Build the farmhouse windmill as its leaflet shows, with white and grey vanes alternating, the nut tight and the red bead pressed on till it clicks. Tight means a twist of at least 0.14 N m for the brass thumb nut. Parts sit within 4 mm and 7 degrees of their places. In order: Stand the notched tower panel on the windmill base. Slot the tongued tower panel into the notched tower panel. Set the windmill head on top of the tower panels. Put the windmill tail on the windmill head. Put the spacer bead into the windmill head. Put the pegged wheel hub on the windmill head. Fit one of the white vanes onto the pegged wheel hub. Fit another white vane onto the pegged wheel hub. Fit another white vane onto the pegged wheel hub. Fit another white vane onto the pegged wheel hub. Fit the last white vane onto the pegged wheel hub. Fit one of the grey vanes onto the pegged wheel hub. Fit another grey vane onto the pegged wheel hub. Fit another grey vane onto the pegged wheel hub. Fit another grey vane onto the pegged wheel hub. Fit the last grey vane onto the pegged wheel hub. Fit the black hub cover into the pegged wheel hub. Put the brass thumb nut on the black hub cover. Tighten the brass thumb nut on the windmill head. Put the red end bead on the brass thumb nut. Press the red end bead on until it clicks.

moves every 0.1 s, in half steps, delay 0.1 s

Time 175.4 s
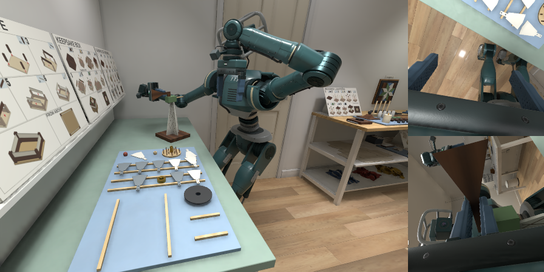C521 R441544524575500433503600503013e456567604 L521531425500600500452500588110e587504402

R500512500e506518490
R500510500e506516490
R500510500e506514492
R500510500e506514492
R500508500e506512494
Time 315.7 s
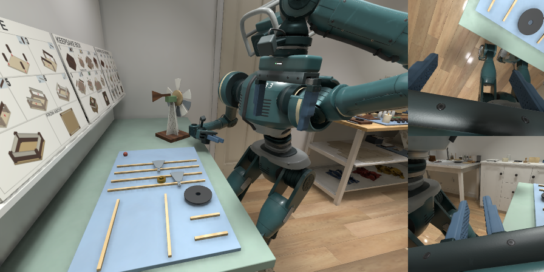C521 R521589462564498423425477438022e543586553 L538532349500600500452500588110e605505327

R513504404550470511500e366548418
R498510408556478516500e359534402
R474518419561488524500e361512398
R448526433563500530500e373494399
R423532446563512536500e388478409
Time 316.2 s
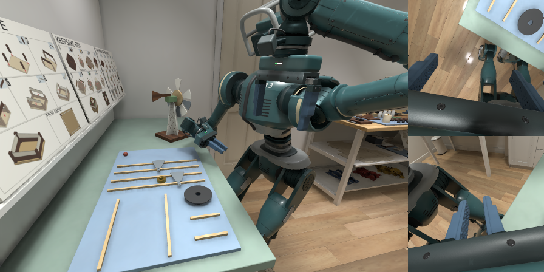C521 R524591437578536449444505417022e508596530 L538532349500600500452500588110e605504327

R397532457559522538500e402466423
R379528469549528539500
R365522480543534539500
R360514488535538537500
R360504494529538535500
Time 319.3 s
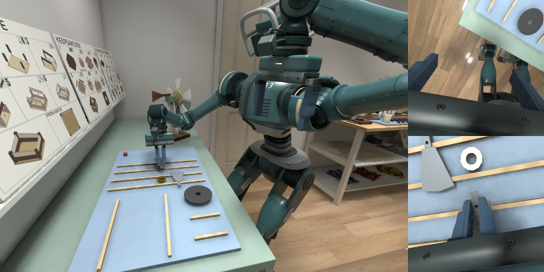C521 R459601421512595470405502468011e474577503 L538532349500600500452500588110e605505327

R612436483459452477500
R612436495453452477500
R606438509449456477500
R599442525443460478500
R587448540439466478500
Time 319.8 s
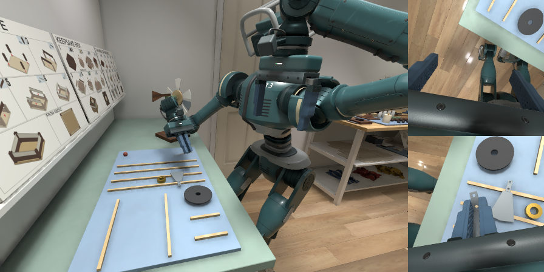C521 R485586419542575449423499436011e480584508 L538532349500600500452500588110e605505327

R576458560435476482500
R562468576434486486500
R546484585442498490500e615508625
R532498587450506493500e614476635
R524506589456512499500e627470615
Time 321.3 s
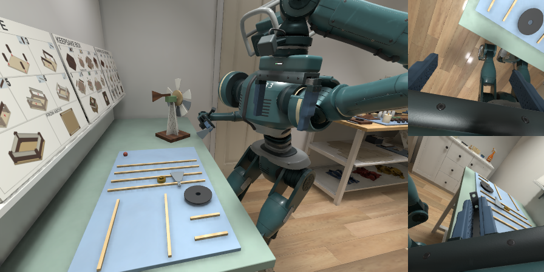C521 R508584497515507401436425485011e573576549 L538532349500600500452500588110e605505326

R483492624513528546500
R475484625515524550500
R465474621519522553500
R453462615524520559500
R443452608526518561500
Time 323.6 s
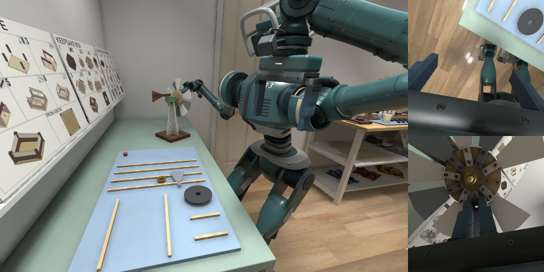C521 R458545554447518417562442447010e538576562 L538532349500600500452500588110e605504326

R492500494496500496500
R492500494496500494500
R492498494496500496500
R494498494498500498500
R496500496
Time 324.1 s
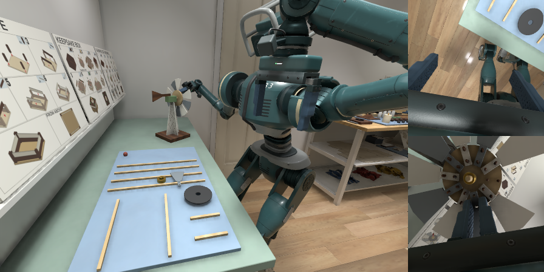C521 R457545552447518417560438449010e538575562 L538532349500600500452500588110e605505327

R498500496
R496500496
R496500496
R496500496
hold
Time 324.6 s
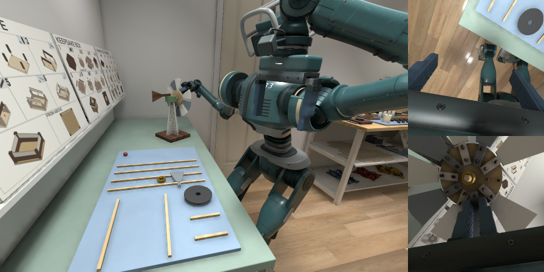C521 R455544551447518417560438449010e538575562 L538532349500600500452500588110e605505327

hold
hold
R498500498
R496500496
R494500492
R492500492498500498500
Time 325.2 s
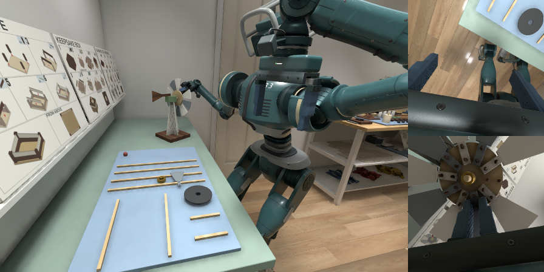C521 R455544550447518417560438449010e537575562 L538532349500600500452500588110e605505327

R492504496490500488500
R492508502477498477500
R492510506471498469500
R492512506469498465500
R492512506469498465500
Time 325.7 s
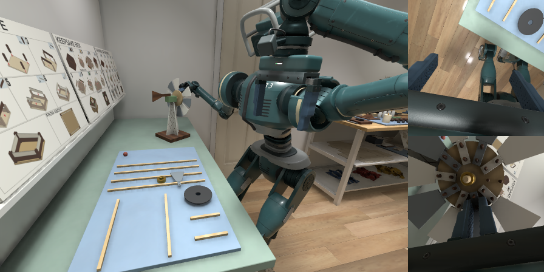C521 R453546550451514414549423459010e536574563 L538532349500600500452500588110e605505327

R494514506469498467500e504492504
R496512504473500473500
R496508502481500480500
R498504500490500488500
R500502500496500496510
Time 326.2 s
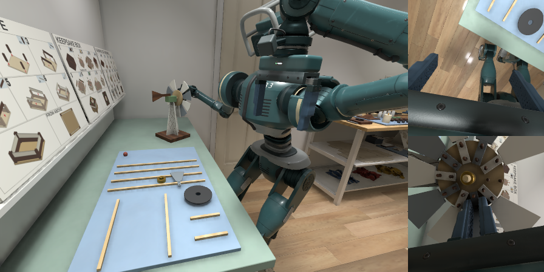C521 R451549551454506412527406480010e537573564 L538532349500600500452500588110e605505326

R500500500500500500507
R500500500
hold
R502500502
R506500508
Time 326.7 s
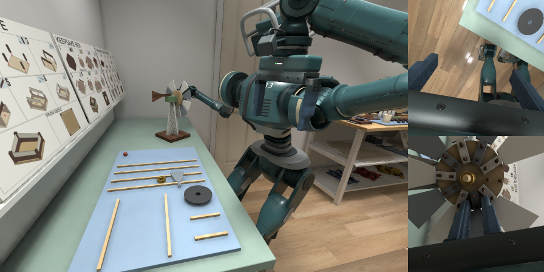C521 R451549551454505411524405482017e536573564 L538532349500600500452500588110e605505326

R514502516500500500505
R525504525
R533512529498498494500
R545548523491496470500
R554586509483492448500e548494499
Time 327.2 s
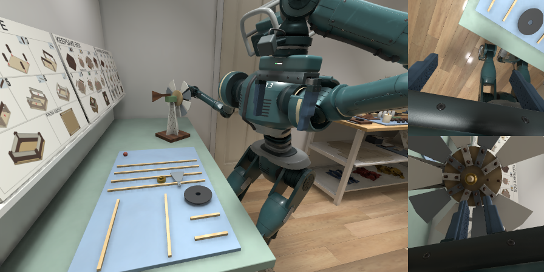C521 R456550556455505411523404483022e539573564 L538532349500600500452500588110e605505326

R562602490478488437500
R563600474478486435500
R565594458480482435500
R567586444480480437500
R568578426482478438500e544494491
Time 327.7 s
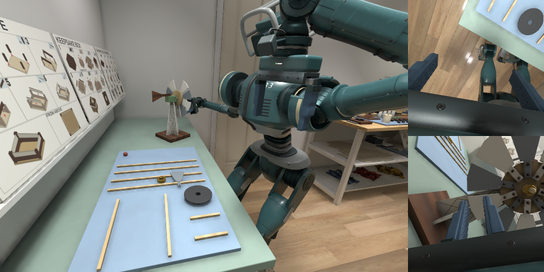C521 R472575553469511405469405499022e551572562 L538532349500600500452500588110e605505326

R568568414484476442500
R565556404487472444500
R561544396489470450500
R557534388493470454500
R553526387495468458500
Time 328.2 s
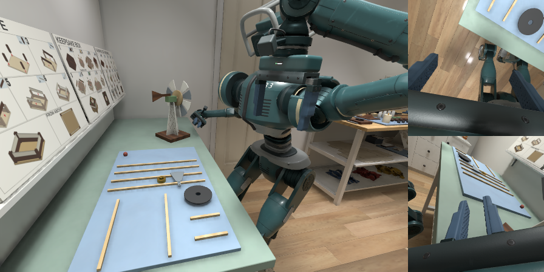C521 R490592529497507400425434498022e561572559 L538532349500600500452500588110e605505327

R549516383497468464500e498494504
R545508383499468468500
R545502381503466472500
R541496381505466476500
R537490381510468482500
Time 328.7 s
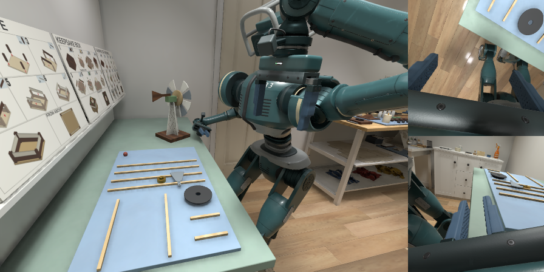C521 R505596498527501404411463474022e560572560 L538532349500600500452500588110e605504326

R535488381512468484500
R535484381516468488500
R531482383518468492500
R529480385522468495500
R525480387524470499500e379548457
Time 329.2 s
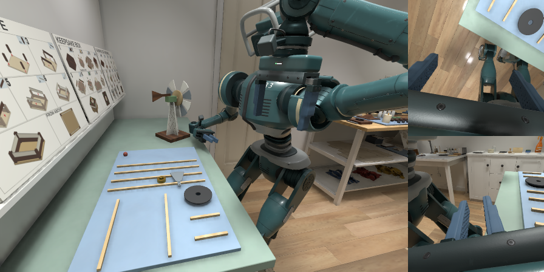C521 R515592467555505417419481445022e541578560 L538532349500600500452500588110e605504326

R519482393528474503500e398570421
R515484392532478507500e401576391
R507488394536482513500e389556379
R499492396541484519500e376530367
R485498396549490523500e374508355
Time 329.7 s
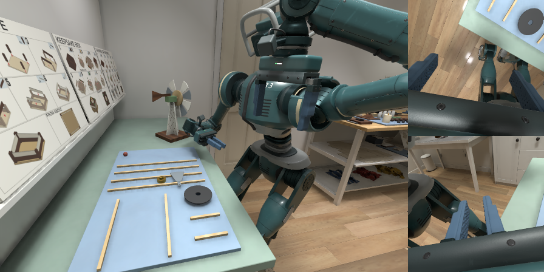C521 R522588438573526437435497424022e512594537 L538532349500600500452500588110e605505327

R467508399555500531500e382484349
R447516405557512536500e396464357
R428520422555522539500e417452380
R410522434551532541500
R397522449543540541500
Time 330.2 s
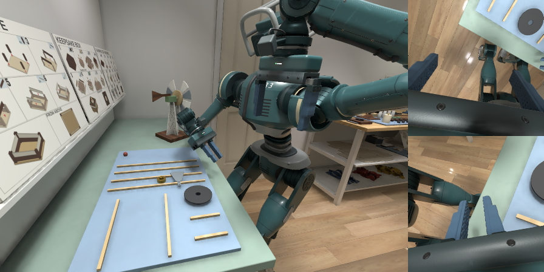C521 R513591413559570460432517429022e485589500 L538532349500600500452500588110e605504327

R387520463537546541500
R377516471531550539500
R387518477523548535500
R416528484515536526500
R450534487506522516500e506504488
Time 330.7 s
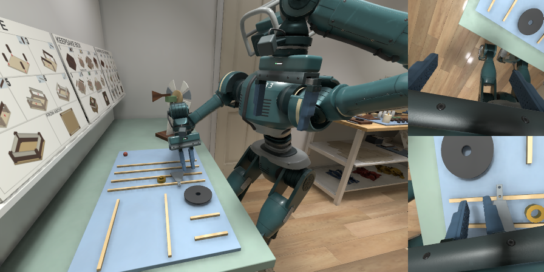C521 R487596403520594472407508463022e474577485 L538532349500600500452500588110e605504326

R478534489502510508500
R494524492
R500512498
hold
R500500500
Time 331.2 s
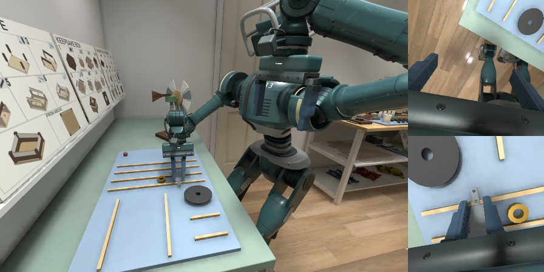C521 R478604400506597475403500477022e476578483 L538532349500600500452500588110e605504326

hold
R500502498
R502510496
R502518494
R502520494
R500516496
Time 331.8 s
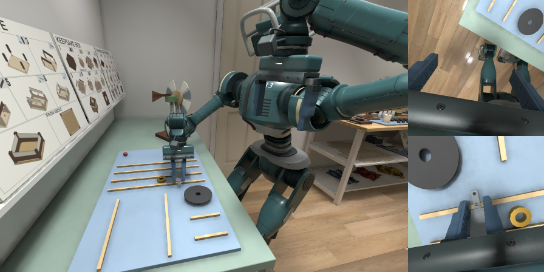C521 R478606399506597475403500477022e476579483 L538532349500600500452500588110e605504326

hold
R500500500500500500478
hold
hold
R500500500
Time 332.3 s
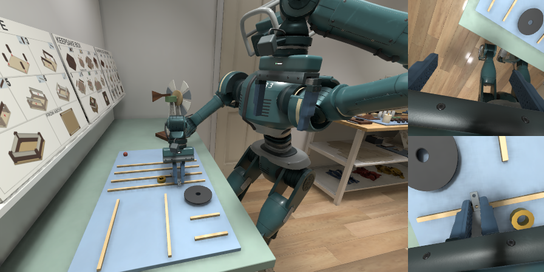C521 R478608399506597475403500477014e477579483 L538532349500600500452500588110e605504326

hold
hold
R500494500
R500484500
R508460498494492498500
R524430495480478491500
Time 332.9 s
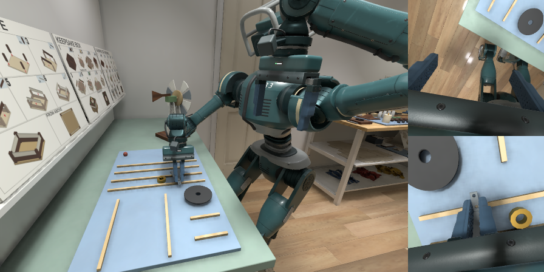C521 R478605399506596474403500476010e477579483 L538532349500600500452500588110e605504326

R536408499468464485500
R544404511457454481500
R549414525451452481500
R549424539448454483500
R545438555444458486500
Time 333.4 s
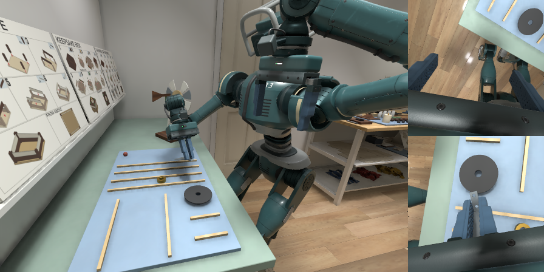C521 R489582402533580450418498443010e476580489 L538532349500600500452500588110e605505327

R542454573440464490500
R538474589438472496500
R537494599440482502500e592542644
R533508601444490506500e608524649
R529516597454498511500e622510637
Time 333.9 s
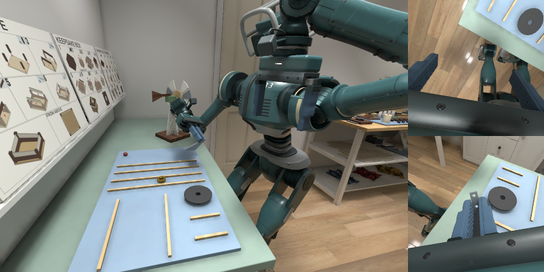C521 R499574424551544426434466433010e490591518 L538532349500600500452500588110e605505327

R525522593460504513500e633500612
R523526593466508517500e652500588
R523528595471510521500e675510541
R523528601475512525500e685502517
R523530609479516529500e682476511
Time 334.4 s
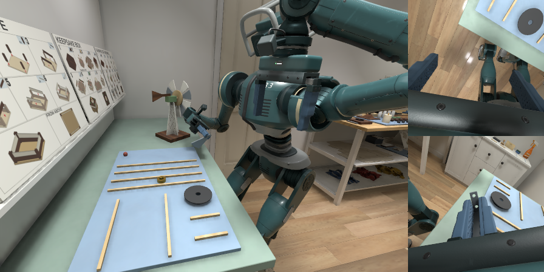C521 R505579450542524412438436454010e528593545 L538532349500600500452500588110e605505326

R521528617483518534500e670456503
R519524622487520538500e652450490
R515520624491520542500e625452477
R511512628495520548500e599458469
R505504628501520552500
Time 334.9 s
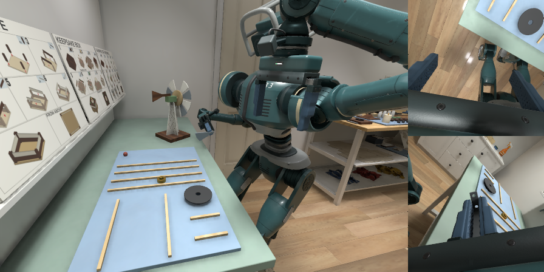C521 R509584478520521404456415472010e571583544 L538532349500600500452500588110e605505327

R497496630506520556500
R489486626512518560500
R479478625516516564500
R469468619520514565500e488500514
R459458611522512565500e477502525
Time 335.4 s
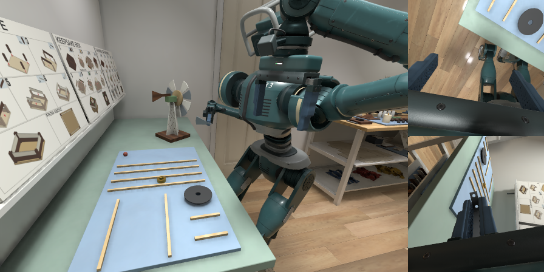C521 R505581515487530406507405469010e581578540 L538532349500600500452500588110e605504326

R451452603526512565500e465508529
R445446596528510565500
R440440588528508565500
R434434580530508567500
R430430570530506565500
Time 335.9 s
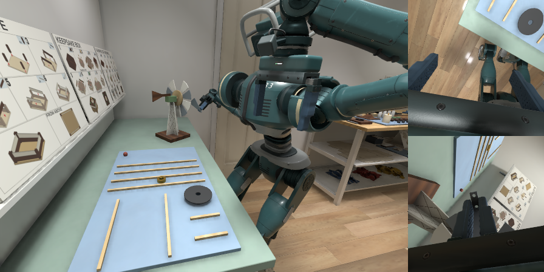C521 R491566540460535415555435447010e571580548 L538532349500600500452500588110e605505327

R426426564532506563500
R424424558532506563500
R423422550530508563500
R427432532525506555500
R442460500515504532500
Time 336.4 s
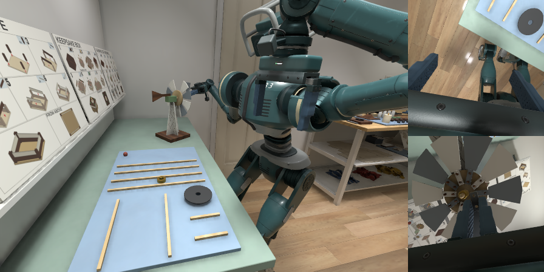C521 R471546555438526426575491434010e550580556 L538532349500600500452500588110e605505327

R457486477
R469496473500502502500
R481498480
hold
R498502498e506496502
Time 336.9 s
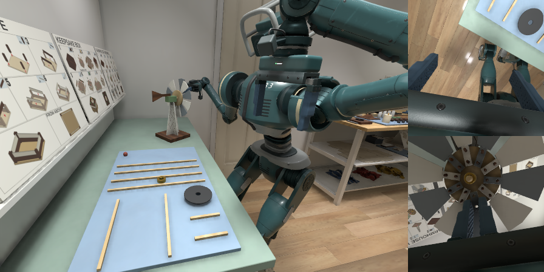C521 R462543550435523428575501433010e543581557 L538532349500600500452500588110e605505327

hold
hold
R498500498
R494498496
R492498494500498498500
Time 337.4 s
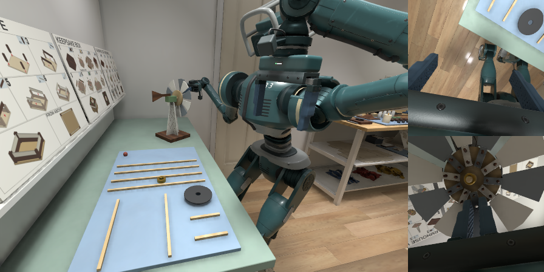C521 R462543549435523428574501433010e543581557 L538532349500600500452500588110e605505327

R492500492
R494500492
R494498494
R496498494
R496500494
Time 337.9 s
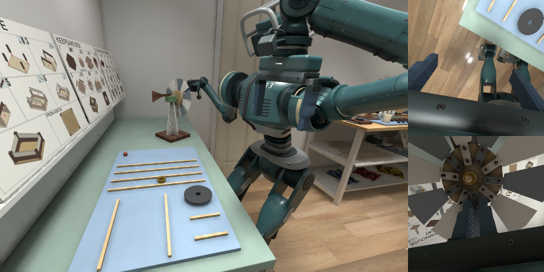C521 R460542548436524427575500434010e542580558 L538532349500600500452500588110e605505327

R496500496
hold
hold
hold
hold
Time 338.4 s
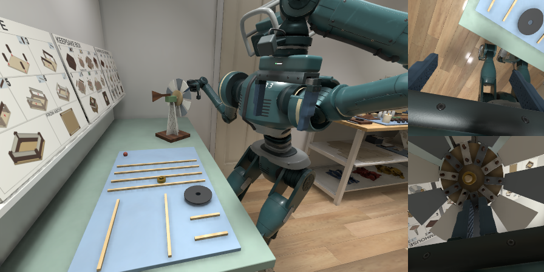C521 R459542547436524427575500434010e542580558 L538532349500600500452500588110e605505327

R496500496
R494500492
R494500492
R494500492
hold
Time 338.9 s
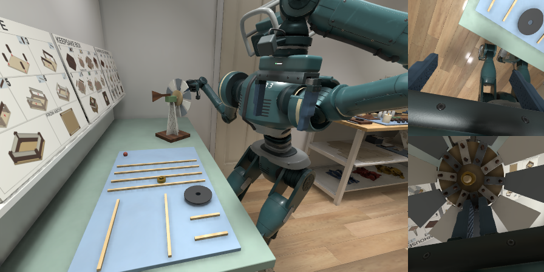C521 R458542546436524427575500434010e541580558 L538532349500600500452500588110e605505327

R498500498500500500510
R500500500500500500507
hold
hold
R500500502
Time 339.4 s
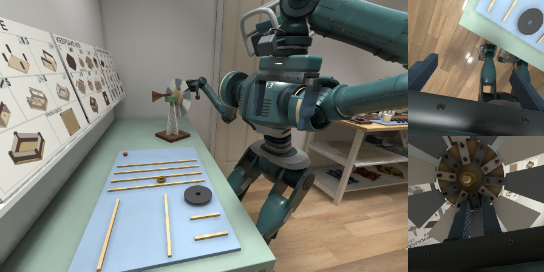C521 R458542545436524427575500434017e541581558 L538532349500600500452500588110e605505327

R506500508
R514500516
R523502523
R533502531500500500540
R557506542500502502540
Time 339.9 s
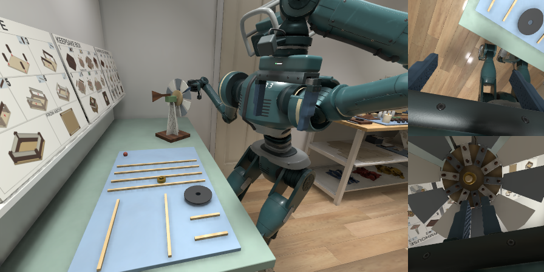C521 R461543549436524427575500434018e542580558 L538532349500600500452500588110e605505327

R577506548500504504540
R577502542500500502540e540498493
R559496530500496496540e540480507
R530496517500496496540e528480509
R510498506500498498540
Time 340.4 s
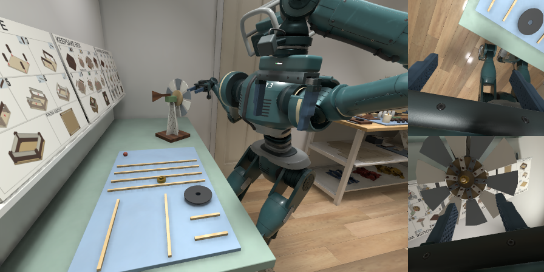C521 R477543559435523427575500434059e551580557 L538532349500600500452500588110e605505327

R500500500500500500540
R500500498500500500533
R500500500
hold
R500494500e500494500 L500494500e500494500
